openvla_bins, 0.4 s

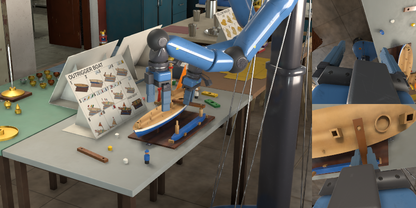R 147 -13 2361, -17 88 44, 52 -30 80, 19. L 7 -3 1773, 0 94 35, -49 -30 82, 94. Base. Camera 901, 0 -94 -35

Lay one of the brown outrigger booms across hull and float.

128 134 130 128 128 128 86 128 128 128 128 128 128 255 128 128 128
